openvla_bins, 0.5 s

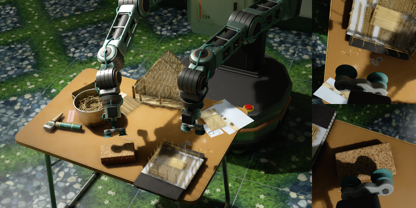R -132 106 1693, 12 99 -4, -99 12 -5, 40. L 116 81 1627, 6 78 62, -89 -24 39, 40. Camera 1193, -6 -78 -63

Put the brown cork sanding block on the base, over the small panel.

136 152 130 138 133 134 0 128 128 128 128 128 128 255
